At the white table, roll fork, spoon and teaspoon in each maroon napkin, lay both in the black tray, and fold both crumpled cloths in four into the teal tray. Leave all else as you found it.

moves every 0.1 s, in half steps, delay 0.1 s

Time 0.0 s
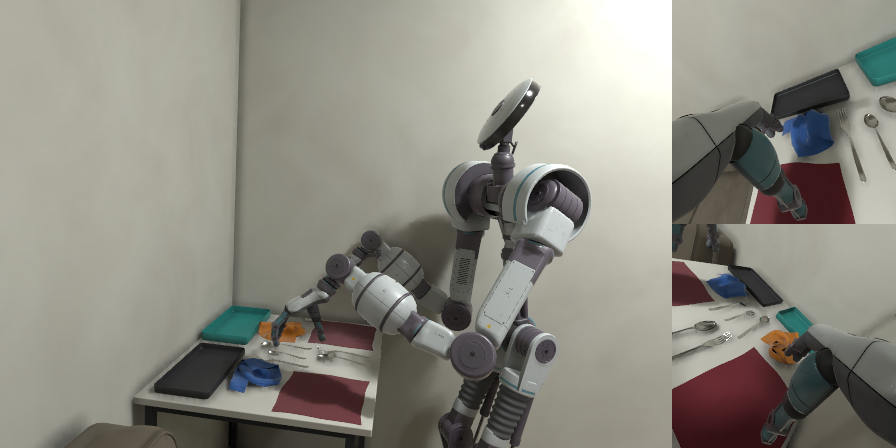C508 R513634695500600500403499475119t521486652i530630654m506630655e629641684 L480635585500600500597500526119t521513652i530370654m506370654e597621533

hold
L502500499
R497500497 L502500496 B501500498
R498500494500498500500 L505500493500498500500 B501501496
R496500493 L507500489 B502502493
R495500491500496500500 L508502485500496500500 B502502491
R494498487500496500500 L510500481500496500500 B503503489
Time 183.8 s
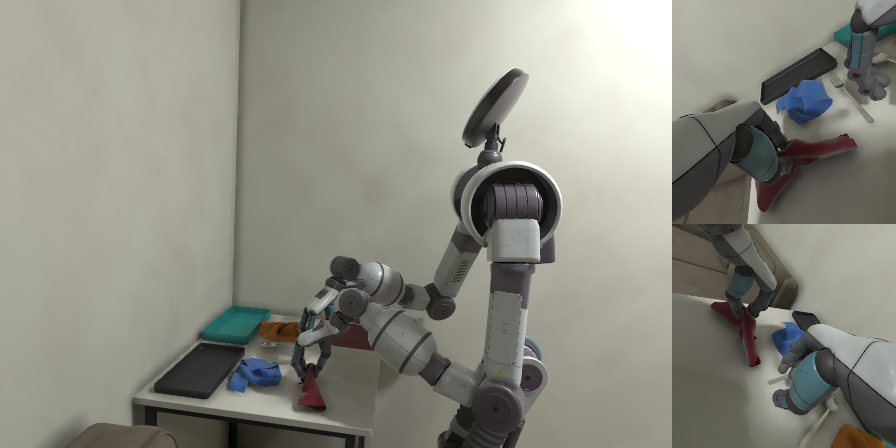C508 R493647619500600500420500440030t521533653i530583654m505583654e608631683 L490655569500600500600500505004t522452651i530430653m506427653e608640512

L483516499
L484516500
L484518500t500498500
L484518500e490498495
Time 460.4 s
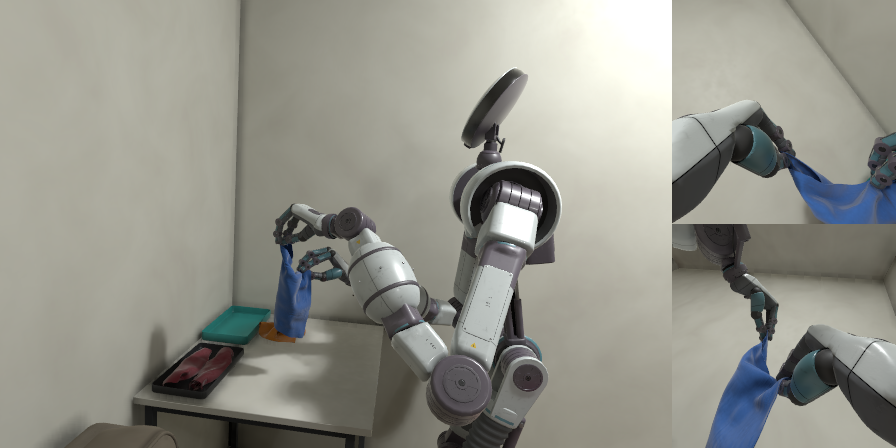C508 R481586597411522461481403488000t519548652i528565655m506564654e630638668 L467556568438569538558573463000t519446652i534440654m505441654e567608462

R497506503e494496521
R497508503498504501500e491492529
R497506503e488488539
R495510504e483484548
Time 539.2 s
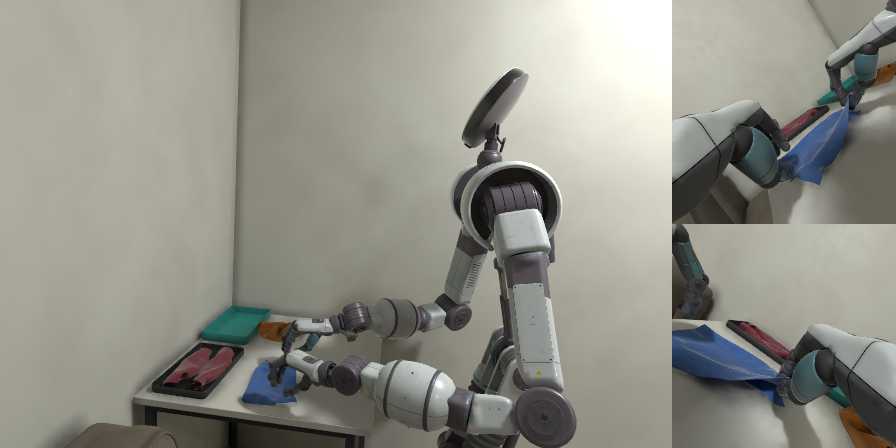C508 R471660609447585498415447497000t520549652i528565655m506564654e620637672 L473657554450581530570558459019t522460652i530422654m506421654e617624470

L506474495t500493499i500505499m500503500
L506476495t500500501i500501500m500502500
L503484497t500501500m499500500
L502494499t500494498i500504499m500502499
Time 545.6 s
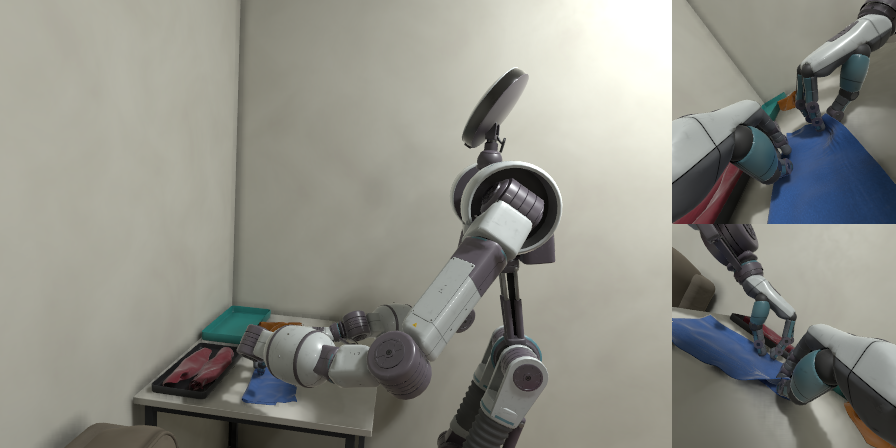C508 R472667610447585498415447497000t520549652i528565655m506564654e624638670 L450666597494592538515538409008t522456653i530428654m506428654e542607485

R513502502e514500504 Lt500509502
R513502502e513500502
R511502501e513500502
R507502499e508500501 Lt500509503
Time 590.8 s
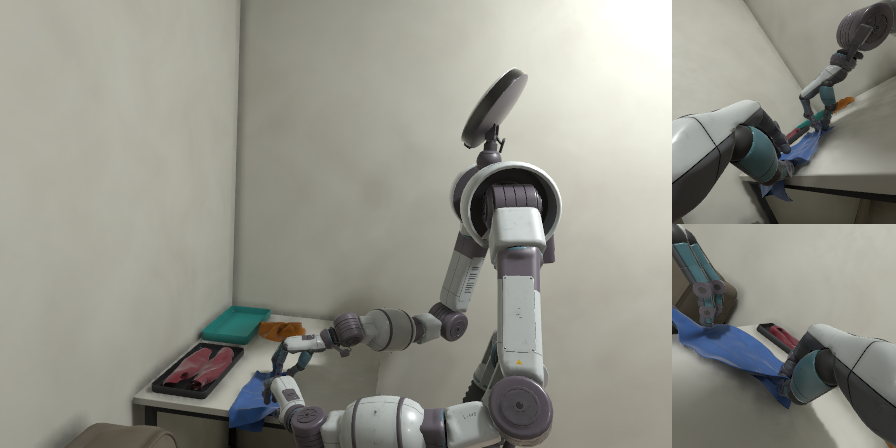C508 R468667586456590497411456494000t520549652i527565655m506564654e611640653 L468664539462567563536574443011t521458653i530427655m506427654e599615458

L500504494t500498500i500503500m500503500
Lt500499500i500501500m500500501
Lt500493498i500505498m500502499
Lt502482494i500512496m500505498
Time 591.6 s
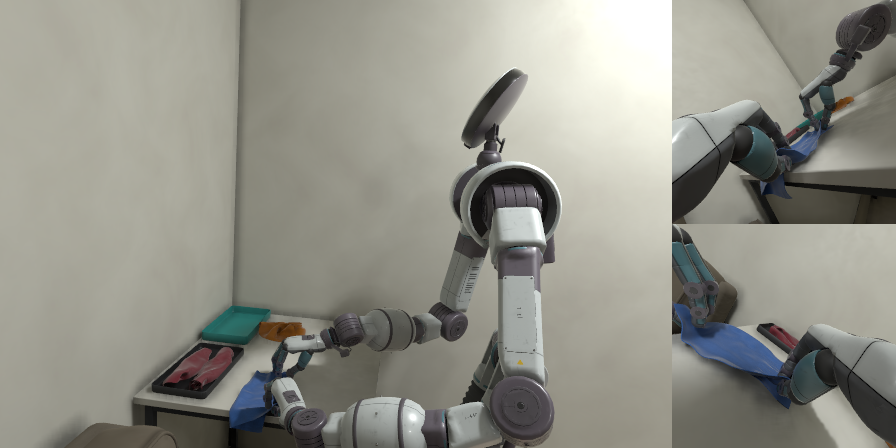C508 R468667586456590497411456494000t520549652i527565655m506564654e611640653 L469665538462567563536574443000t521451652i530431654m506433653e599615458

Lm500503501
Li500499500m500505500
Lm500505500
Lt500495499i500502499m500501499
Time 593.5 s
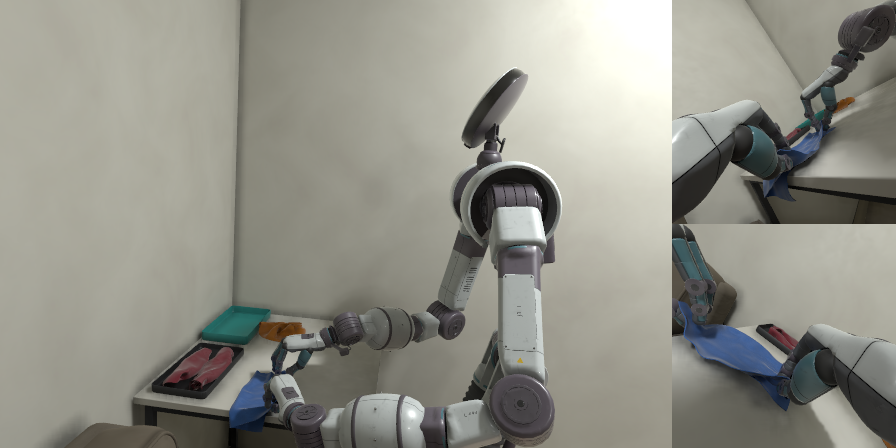C508 R467665586456590498411456494000t520549652i527565655m506564654e608639657 L467660538463569562538573443000t522451653i530433654m506439654e597612455

R488472505500502500500e482494510 L483464499495498491500
R488472505500502503500e486496502 L480464498497498490500
R487474506 L477468498497496490500
R485478505500502500500 L476472499496498493500
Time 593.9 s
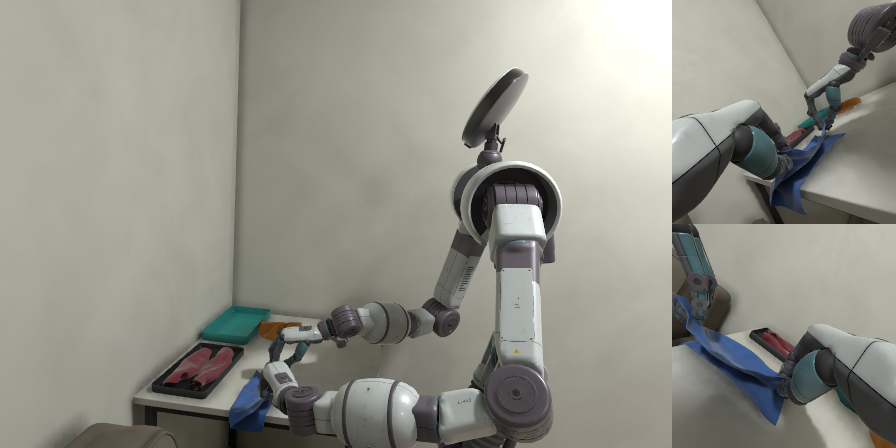C508 R464660587455589498411455496000t520549652i527565655m506564654e605638658 L464653538467573560544568441000t522451653i530433654m506439654e591604448

R481474506498504501500 L473474502496498493500
R483476504 L469476500496498493500
R481480506501502502500e472490516 L467480502498498491500
R480478507501502502500e459484532 L463480503498498494500
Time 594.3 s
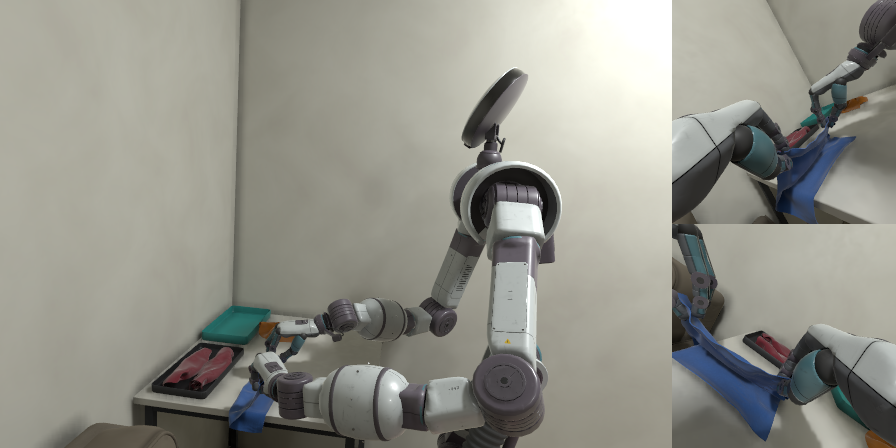C508 R460654588454589499411454497000t520549652i527565655m506564654e600637658 L457648538471577557549563440000t522451653i530433654m506439654e584599445

R477478507e461484525 L459484504496498493500
R477480507500502500500e471490509 L457486505496498493500
R474480506 L457488505496498493500
R474486506498502501500 L461494504498498494500e454482505
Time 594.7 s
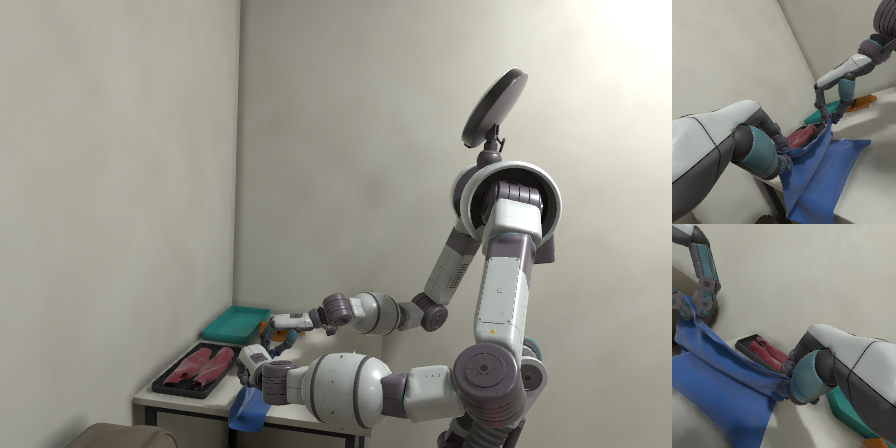C508 R455650590454589500411454499000t520549652i527565655m506564654e594634661 L448646539474579555553559439000t522451653i530433654m506439654e574595445

R474488506498502501500 L461496504499500496500e460488508
R474492506 L463498506e466498516
R474498506500502500500 L462504508499500498500e468508522
R472496508 L461502507
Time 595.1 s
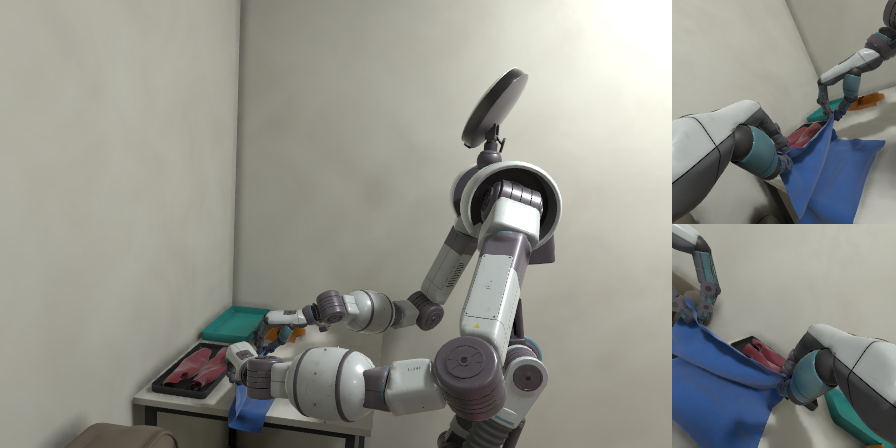C508 R450648591453588500412453500000t520549652i527565655m506564654e589633660 L441645540476580555554558439000t522451653i530433654m506439654e566594448

R472502508 L462508508
R471502509 L461510507
R472502508 L464512507
R475504508 L468514506
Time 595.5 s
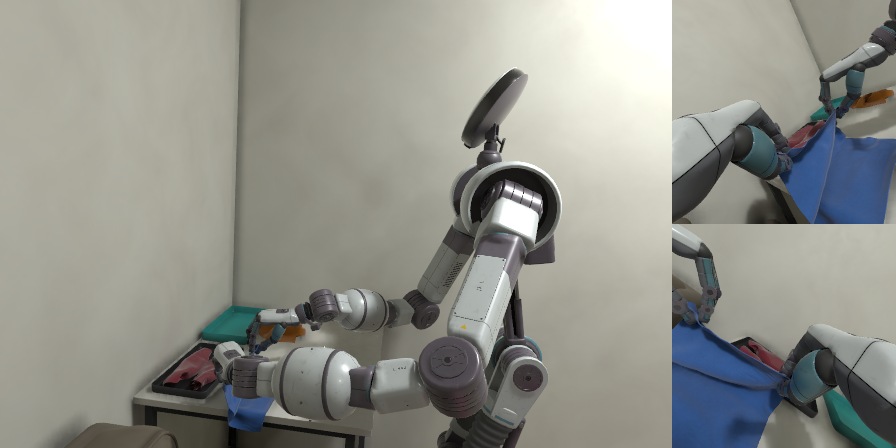C508 R444649592453588500412453500000t520549652i527565655m506564654e586632660 L433647541476580555554558439000t522451653i530433654m506439654e561597454

R478502505 L474510506
R485504505 L480508504
R491502502 L491506502
hold
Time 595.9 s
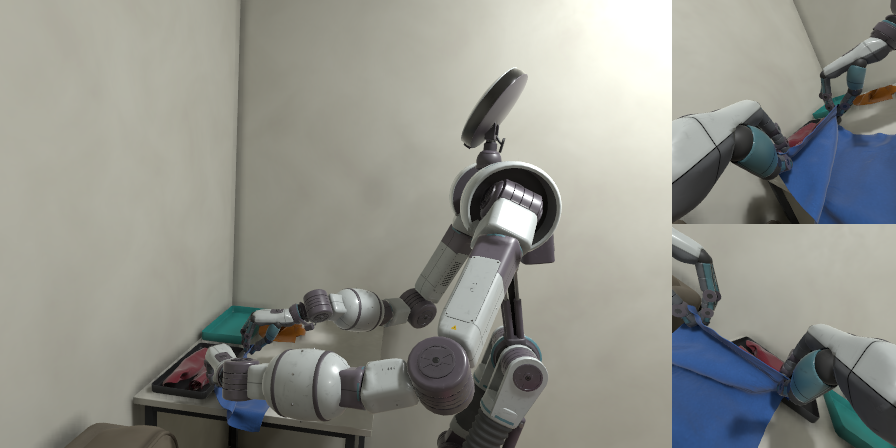C508 R440649593453588500412453500000t520549652i527565655m506564654e583631659 L429649543476580555554558439000t522451653i530433654m506439654e557599458

hold
hold
hold
R494496502 L490490501
R487492503 L483480501
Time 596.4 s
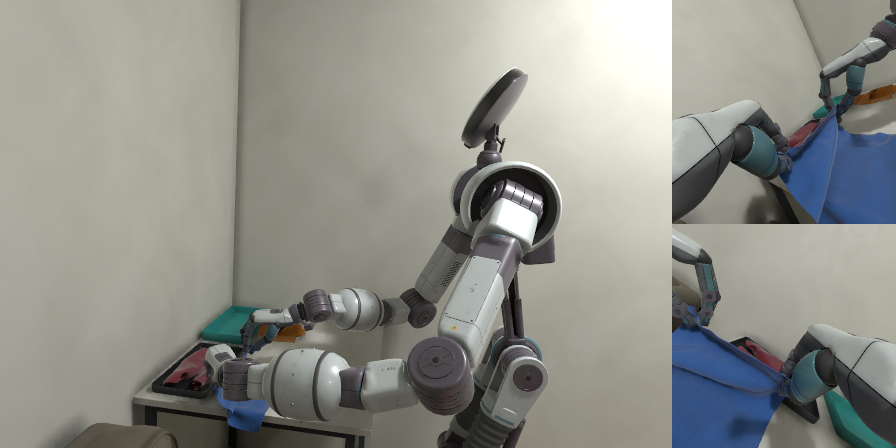C508 R440649593453588500412453500000t520549652i527565655m506564654e583631659 L429649542476580555554558439000t522451653i530433654m506439654e557598458

R478488505e480488507 L474470504e476482499
R475488508 L473474505e474482504
R471490509 L465480506e471488512
R471492509 L465492509
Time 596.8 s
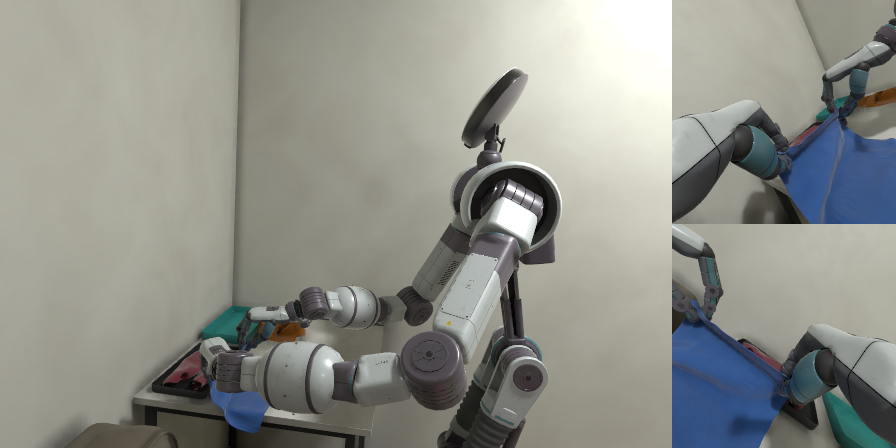C508 R436646594453588500412453500000t520549652i527565655m506564654e578629660 L424643543476580555554558439000t522451653i530433654m506439654e552595459

R472498508 L464498507
R475496508 L465498509
R480496507 L471502506
R484498506 L478504505
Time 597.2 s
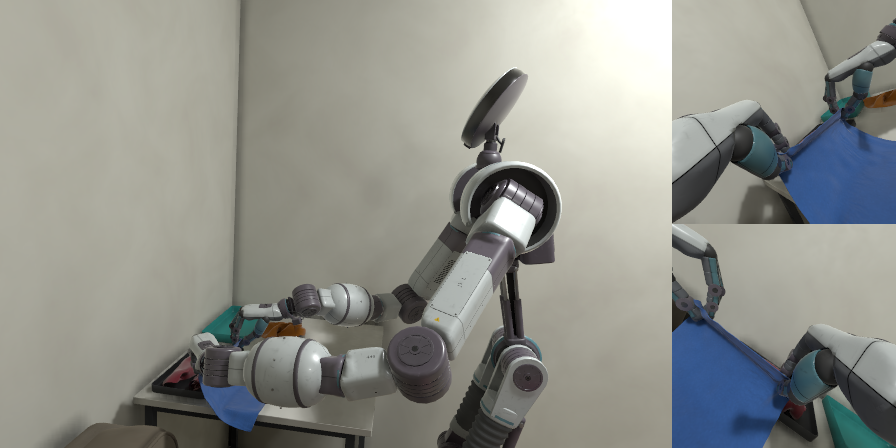C508 R430646596453588500412453500000t520549652i527565655m506564654e574627660 L417643545476580555554558439000t522451653i530433654m506439654e546596465

L487502503
hold
hold
hold
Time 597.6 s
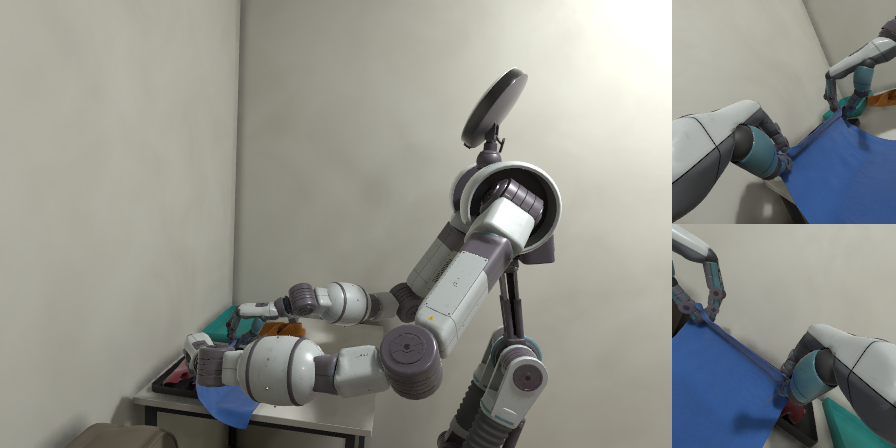C508 R429646596453588500412453500000t520549652i527565655m506564654e574627659 L414643546476580555554558439000t522451653i530433654m506439654e545596466

hold
R506506500 L502508499
R511512501 L506516500
R518518500501500502500 L508524501
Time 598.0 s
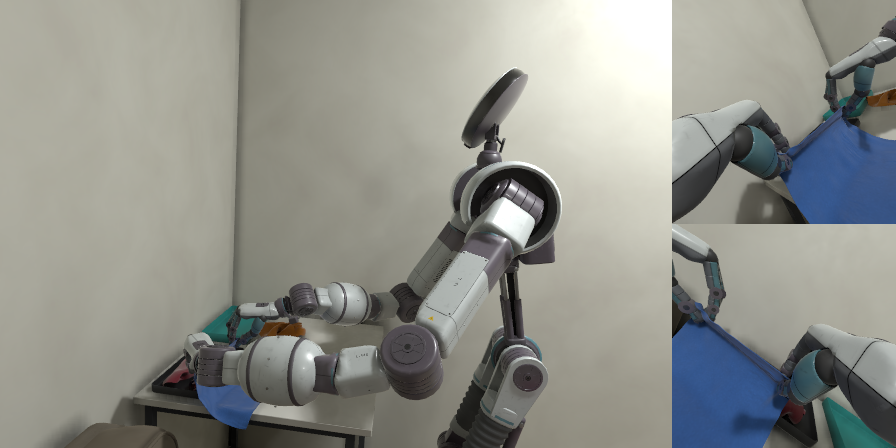C508 R429646596453588500412453500000t520549652i527565655m506564654e575627659 L414644546476580555554558439000t522451653i530433654m506439654e545597467

R521520497500502503500 L512526498
R525520495501504504500 L516526497501502502500
R523520493500508506500 L519524494502506506500
R525520492501508507500 L522522492504510507500
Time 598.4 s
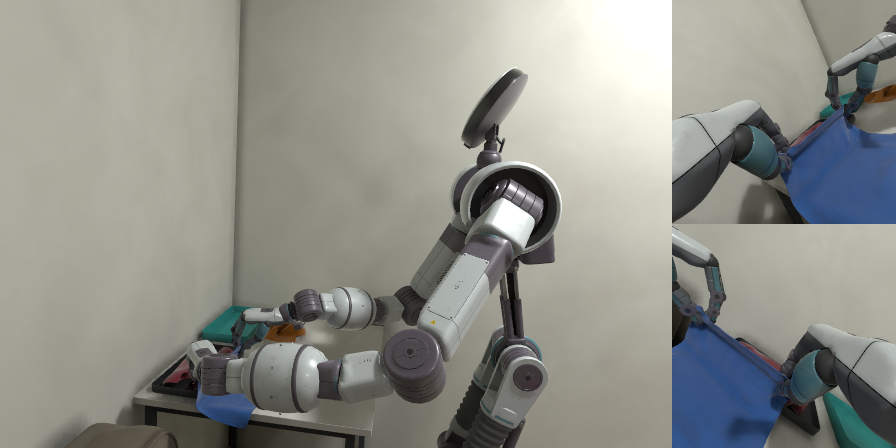C508 R434650596451587502413451502000t520549652i527565655m506564654e581630657 L417649546475580555553559439000t522451653i530433654m506439654e548600468

R523520491501508507500 L525524489504510507500e512514505
R523518491501508507500e528514481 L525520489504510505500
R523518491e527512485 L525518489504508505500
R525518492501504502500e526512491 L526518491
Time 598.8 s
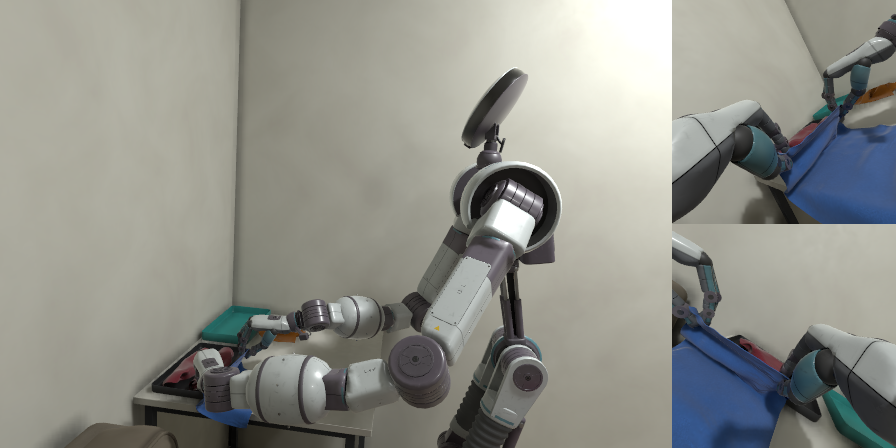C508 R439655594447585504415447507000t520549652i527565655m506564654e587634653 L423654544476576560545563437000t522451653i530433654m506439654e551603469

R526518494 L526516491
R528514492 L526514491
R528514492 L528516489
R526514491 L528514489
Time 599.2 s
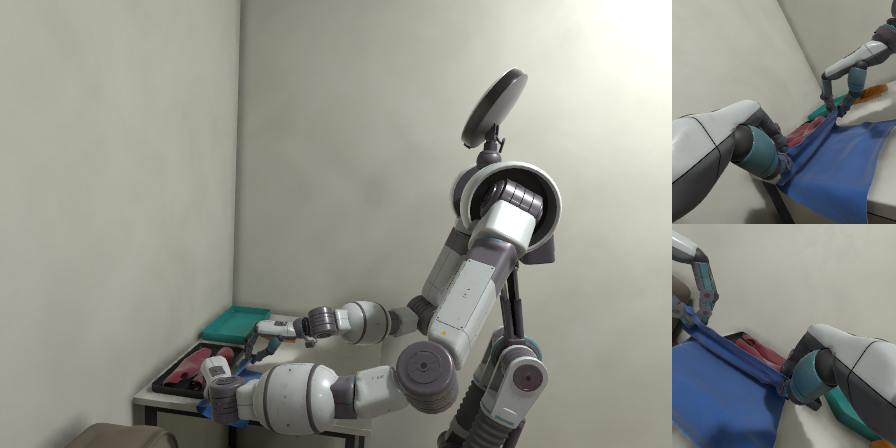C508 R444658592447585505416447508000t520549652i527565655m506564654e592636651 L428657542475576560544564437000t522451653i530433654m506439654e556605467

R525514492 L528514489
R526514491 L528514489
R528514492 L528514489
R525510492 L526510491
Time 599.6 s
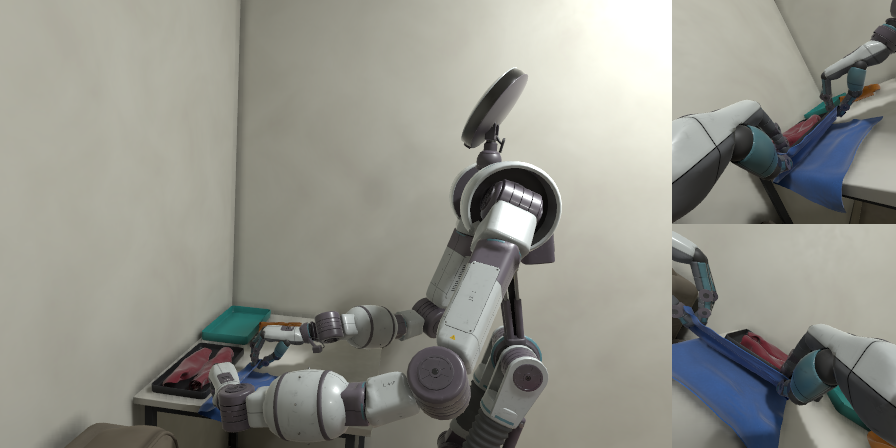C508 R449661590447585505416447508000t520549652i527565655m506564654e597637650 L434660540476576560544564437000t522451653i530433654m506439654e561606464

R525510492 L525510492
R520510493 L519510494
R515506495 L513506494e508496491
R507504499
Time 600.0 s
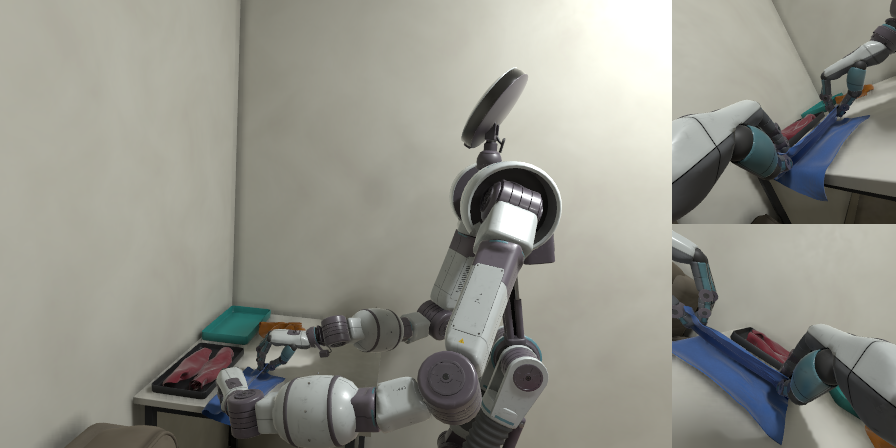C508 R454662589447585505416447508000t520549652i527565655m506564654e601638650 L438662539475576560544564437000t522451653i530433654m506439654e565607462

L503502497
hold
hold
hold
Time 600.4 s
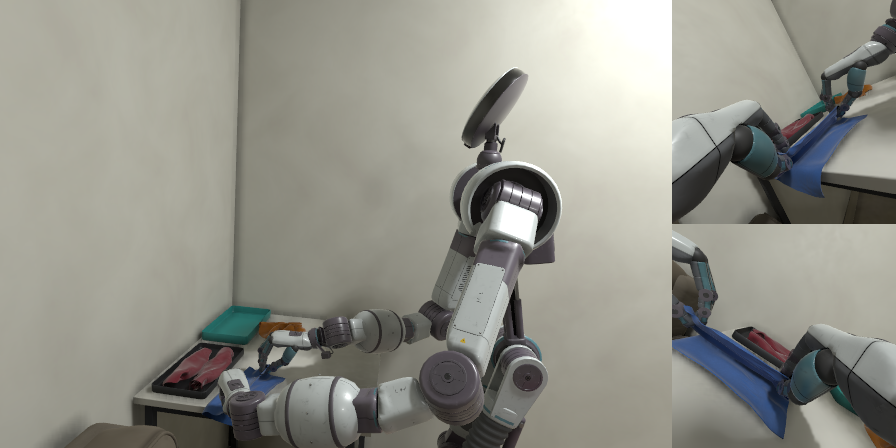C508 R454663589447585506416447508000t520549652i527565655m506564654e601638650 L439662538476576560544564437000t522451653i530433654m506439654e565607462

hold
R504504499499500493500e491496511 L503502497497500500500
R507506496497500484500e483496511 L509504498493502498500
R510506497498500476500e478494505 L513506497492502497500
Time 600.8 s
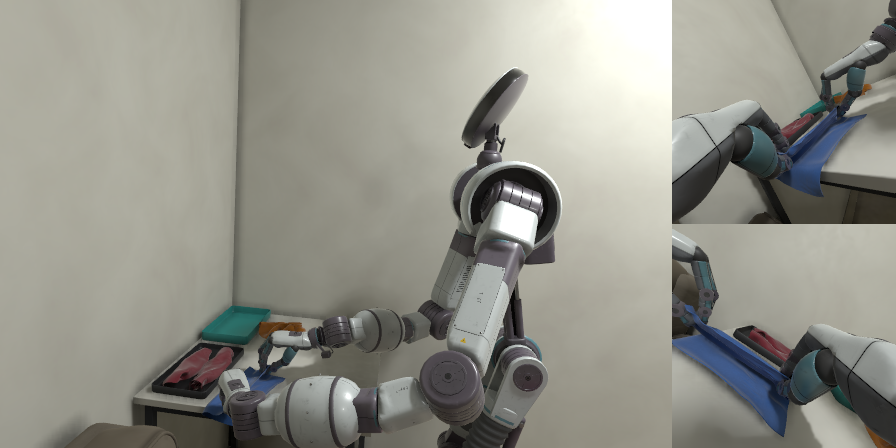C508 R456664588453588505412453508000t520549652i527565655m506564654e599638651 L440663538477578558544562435000t522451653i530433654m506439654e565606461

R513510497497500469500 L516508497492502497500
R512506495497500466500 L515506495489500496500
R512508495497500466500e452484512 L516510494488500495500
R509506495497500466500e440478525 L516508497485502495500
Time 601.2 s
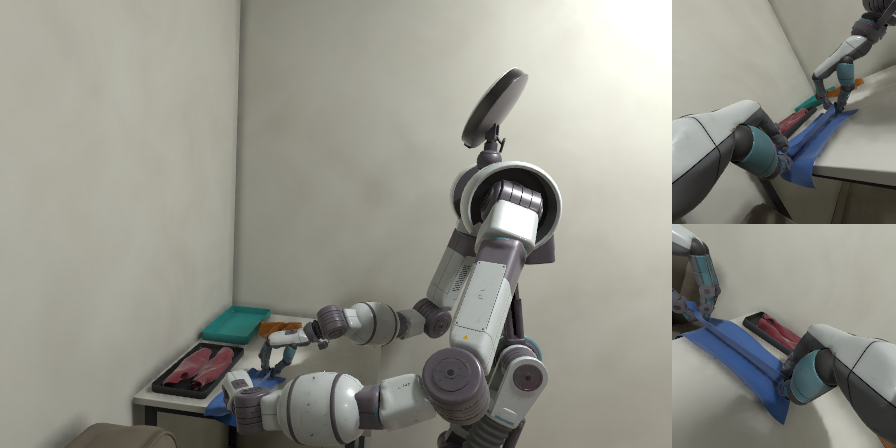C508 R459666587472596503404472509000t520549652i527565655m506564654e593636651 L443665537479582553546556431000t522451653i530433654m506439654e565602457

R507504499497500466500e442478515 L514508498482502494500
R506504498497500466500 L510504499479502494500
R506504498497500469500 L512504498478502493500
R503502497498500476500 L510504497481502493500
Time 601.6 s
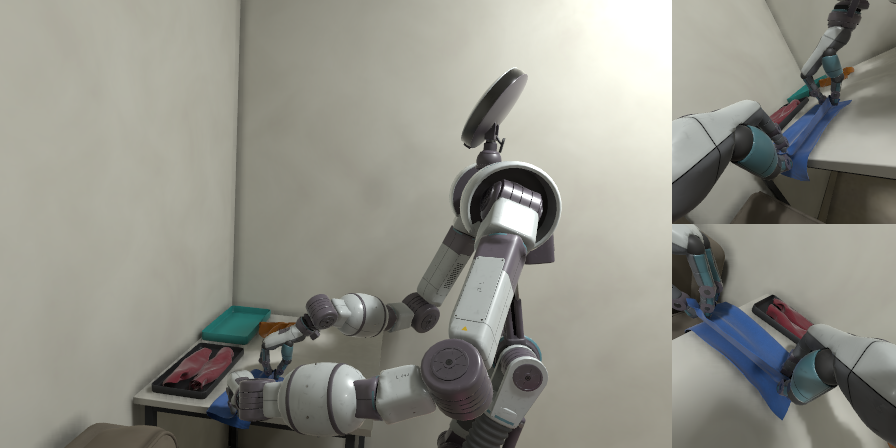C508 R461667586497600501400497509000t520549652i527565655m506564654e583632651 L446667537484591539547542422000t522451653i530433654m506439654e563595451

R502500499499500483500 L506502498488502495500
R501500502499500490500 L503502497492502497500
R500500503
hold
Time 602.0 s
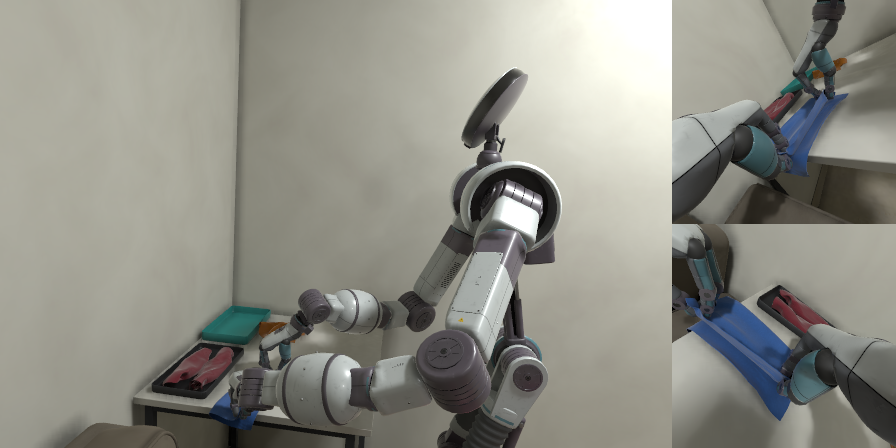C508 R462667586503600500400503509000t520549652i527565655m506564654e580631650 L447667536487593535548537420000t522451653i530433654m506439654e561591450

hold
hold
R500492503e490494513 L497494500
R498482504e483488523 L497490500
R497474503e478486524 L497486500
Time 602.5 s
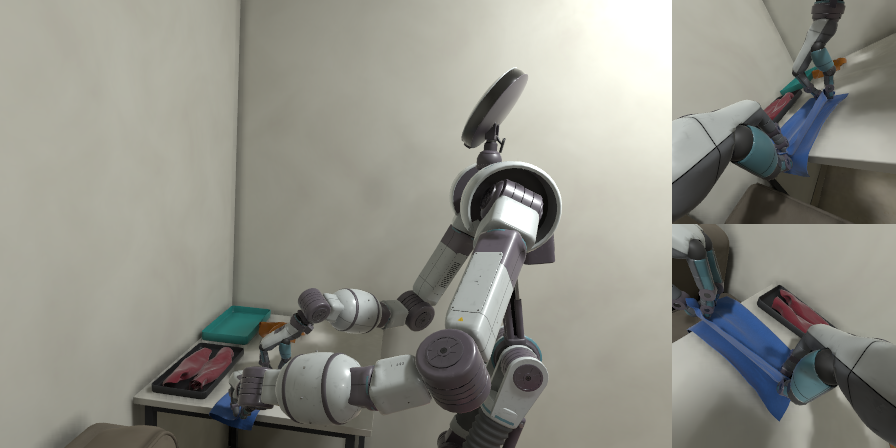C508 R462665586503600500400503509000t520549652i527565655m506564654e578630652 L447666536487593535547537420000t522451653i530433654m506439654e560591449

R500474503e480486522 L499486498
R500478503 L499488498
R501484502 L499490498
R512492498 L502496496
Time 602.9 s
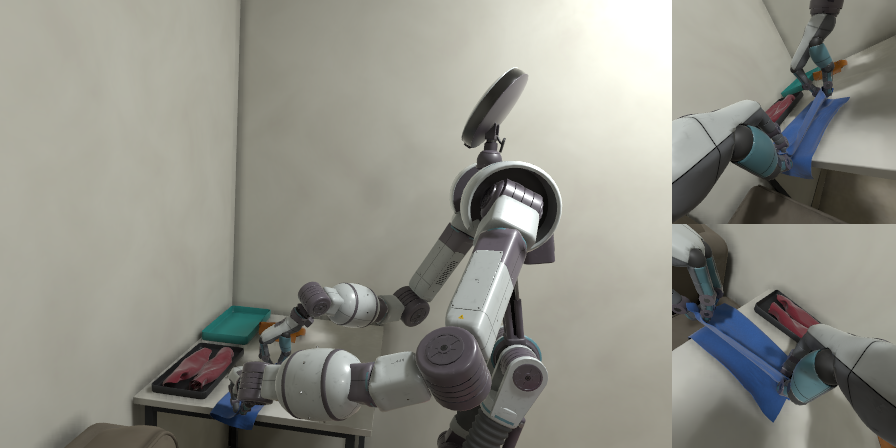C508 R462661586503600500400503509000t520549652i528565655m506564654e576628655 L447664536487593535547537420000t522451653i530433654m506439654e560589448

R521496497 L505498496
R523498496 L506498495
R520500496 L506500495
R514508498 L503504497
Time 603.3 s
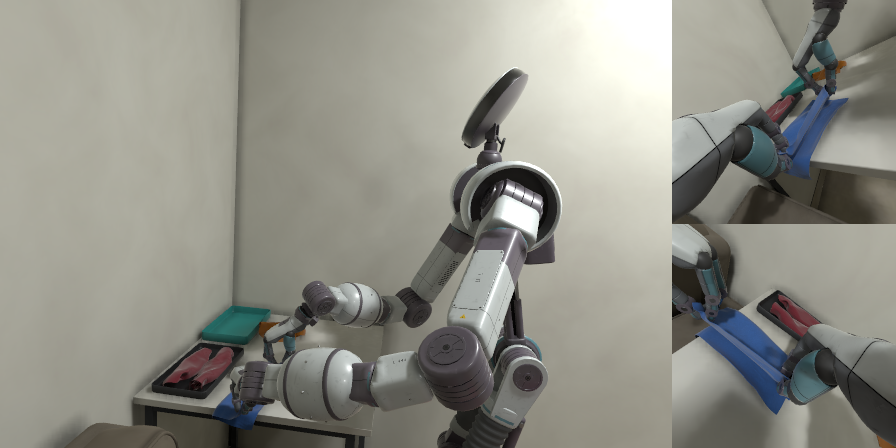C508 R466660585503600500400503509000t520549652i528565655m506564654e578630655 L449664536487593535547537420000t522451653i530433654m506439654e561589447

R508516501 L500508497
R504524502 L499512498
R501526502 L499512498
R501526502 L499512498
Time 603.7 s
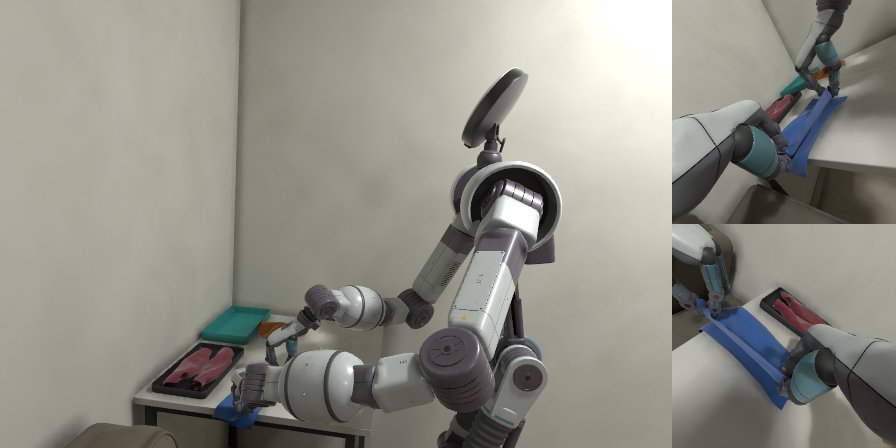C508 R467664584503600500400503509000t520549652i528565655m506564654e580631655 L449666536487593535547537420000t522451653i530433654m506439654e562590448

R501520502 L499508496
R501512502
L497502497
hold
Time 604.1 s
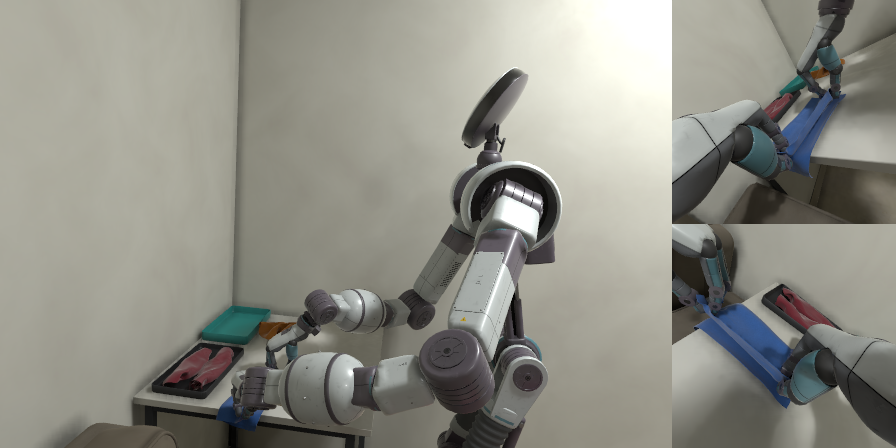C508 R468667584503600500400503509000t520549652i528565655m506564654e581631654 L449667536487593535547537420000t522451653i530433654m506439654e562591449

hold
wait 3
Rt503516494i502488495m500496497 Lt501483494i499511496m500504497
Rt502505498i502497498m500501499 Lt500494498i500503499m500497499
Rt501498501i502504500m500505501 Lt499502500i500498500m500492500
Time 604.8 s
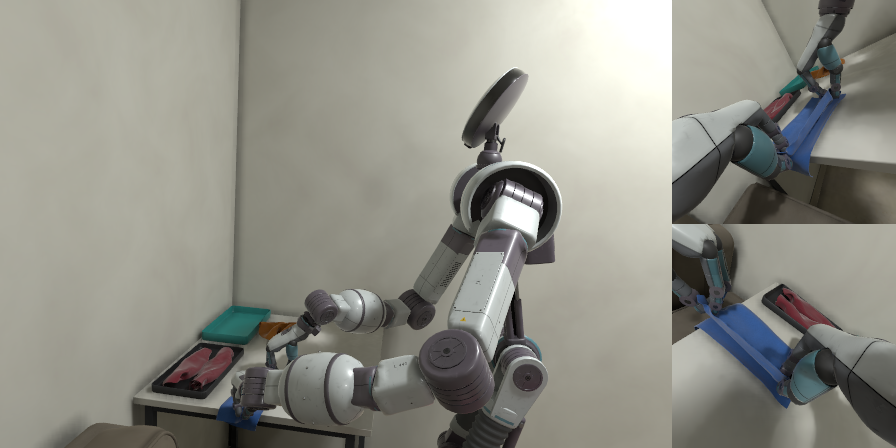C508 R468667584503600500400503509000t521550652i530565655m505564653e581631654 L449667536487593535547537420000t522451653i530432654m506438654e562591449

Rt500496501i500505500m500506501 Lt499503500m500491500
Rt500495501m500506501 Lt499504500i500499500m500493500
Rm500503500 Li500499500m500497500
Rt500497500i500503500m500503500 Lt500503500i500497500m500497500
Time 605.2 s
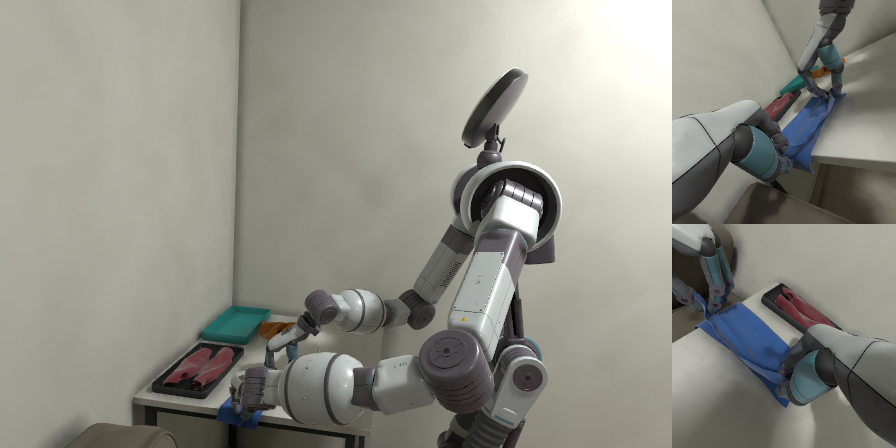C508 R468667585503600500400503509004t521546653i530570655m506571654e581631655 L449667535487593535547537420004t521454653i530430654m506429654e562591449

R502500499i500502500 L502500499
Rm500501500
Rt501498500i500501500m500501500 Lt500502500i500498500m500498500
R503500500t501497500i500502500m500502500 L502500499t500503500i500497500
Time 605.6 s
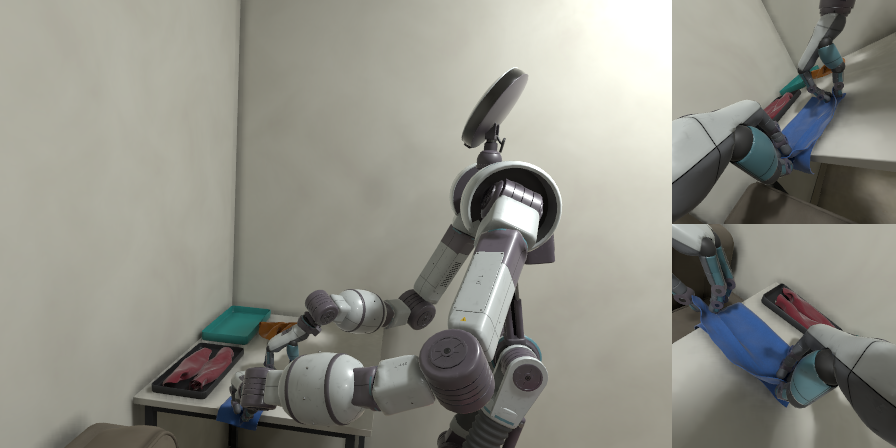C508 R468667585503600500400503509008t521544653i530572655m506572654e581631655 L449667535487593535547537420009t521456653i530428654m506427654e562591448

R504500499t500498500 L503502497
R506500500t500496500i500504500m500504500 L502502496t500504500i500496500m500496500
R504500499t500499500i500502500m500502500 L502502496t500502500i500498500m500497500
R506500500t500496500i500505500m500505500 L503500495t500505500i500496500m500495500
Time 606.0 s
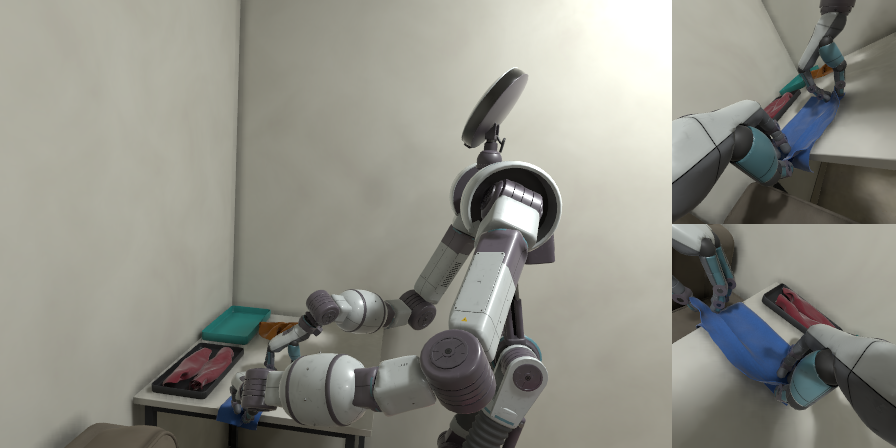C508 R469667585503600500400503509015t521540653i530575655m505576654e582631655 L449667535486593535547537420016t521460653i530424654m506424654e562591448

R507500499t500499500i500502500m500501500 L503502495t500502500i500498500m500498500
R506500500t500495500i500504500m500504500 L503502495t501505500i500495500m500495500
R504500499t500498500i500501500m500501500 Lt501502500i500498500m500498500
R506500500t500495500i500504500m500505500 L503502495t500505500i500495500m500495500
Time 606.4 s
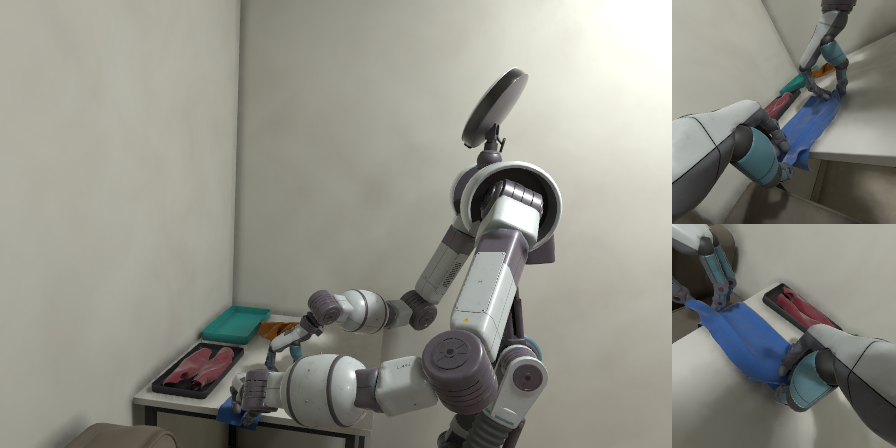C508 R470667584503600500400503509022t521537653i530579655m505579654e583632655 L450668534487593535547537420024t521464653i530420654m506419654e563591448

R507500499t500499500i500501500m500501500 L503502495t500502500i500498500m500498500
R507500499t500496500i500504500m500504500 L503502495t500505500i500495500m500495500
R507500499t500499500i500502500m500501500 L505502496t500502500i500498500m500498500
R508500501t500495500i500505500m500505500e501500507 L505502493t500505500i500495500m500495500e502494493
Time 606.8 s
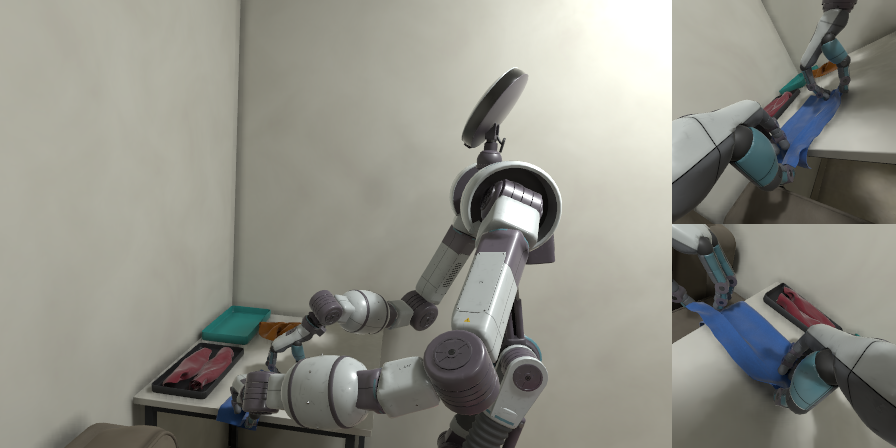C508 R472667584503600500400503509028t521534653i530583655m505583654e584632655 L451668532487593535547537420033t521468653i530415654m506415654e564591447

R510500499t500493500i500507500m500507500 L505504490t500505500i500495500m500496500
R507500499
hold
hold
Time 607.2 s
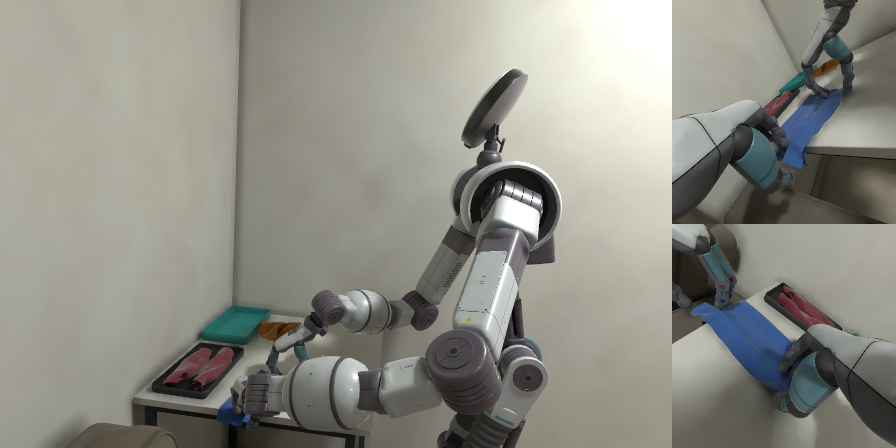C508 R473667584503600500400503509041t521527653i530589655m505589654e585632656 L451668531486593535547537420041t521473653i530411654m506411654e564590446

hold
hold
hold
hold
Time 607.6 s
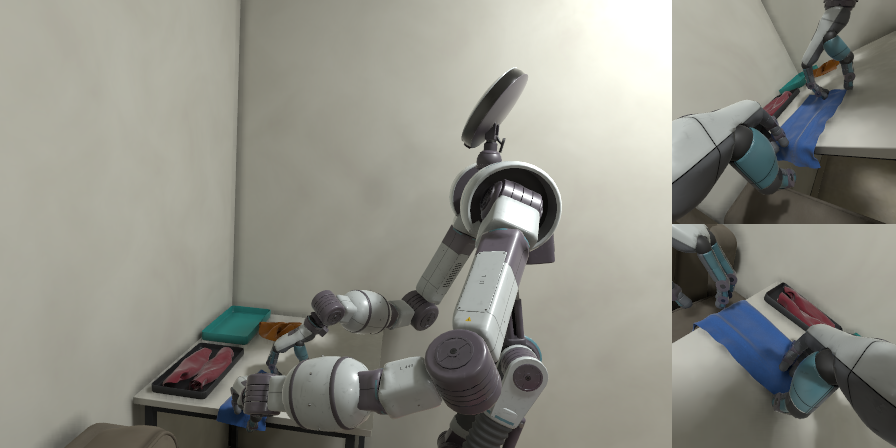C508 R473667584503600500400503509042t521527653i530589655m505589654e584632656 L451668531487593535547537420042t521473653i530411654m506411654e564590446

hold
hold
hold
hold
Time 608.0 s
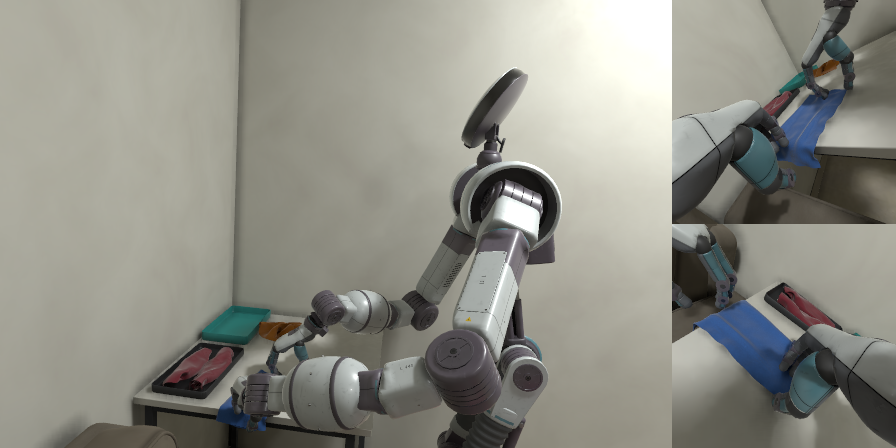C508 R473667584503600500400503509042t521527653i530589655m505589654e584632656 L451668531487593535547537420042t521473653i530411654m506411654e564590446

hold
hold
hold
hold
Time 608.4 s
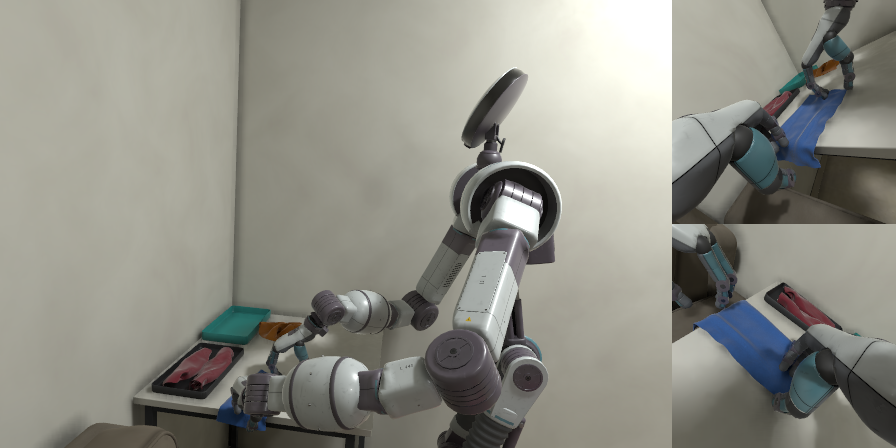C508 R473667584503600500400503509042t521527653i530589655m505589654e584632656 L451668531487593535547537420042t521473653i530411654m506411654e564590446

L496500498505504503500t500502500i500499500m500498500
L492500497511510507500
L489502496515514511500t500504500i500496500m500496500
L485500495519518513500t500502500i500498500m500498500
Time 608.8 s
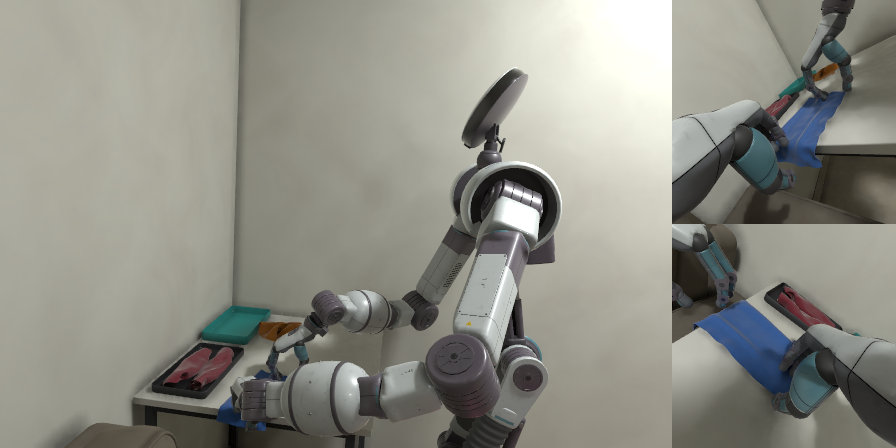C508 R473667584503600500400503509042t521527653i530589655m505589654e584632656 L449668531484589543539546420047t521475653i530408654m506408654e565595450

L486502496519520513500t500505500i500495500m500495500
L485502497519520513500t500502500i500499500m500498500
L484504500520520512500t500505500i500496500m500495500
L486510502522520507500t501502500i500499500m500499500
